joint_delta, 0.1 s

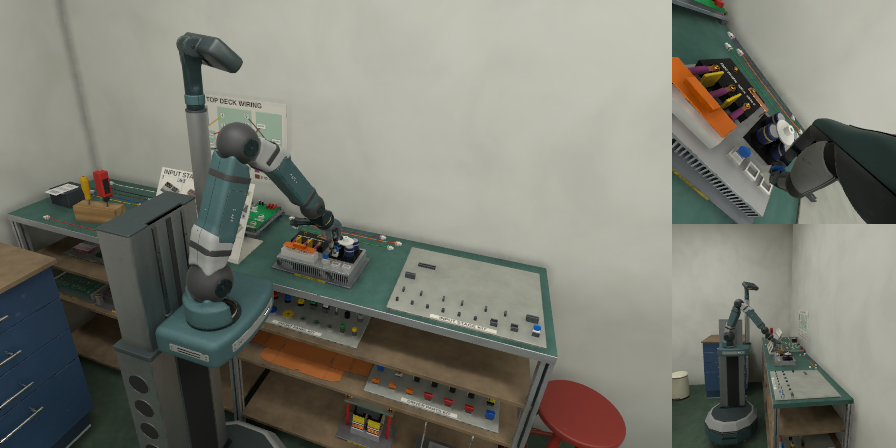R joints -70 13 126 0 -19, 226 469 128, 22 2 -98, 8 100 4, 0, tips 15 38 124, 16 54 125, 7 45 63. Torso joints 608. Base. Camera 628 -733 867, -28 84 -45, 94 34 4

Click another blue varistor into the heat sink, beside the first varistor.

R496547478480507500t501506498i501493498m500500500 B500500500
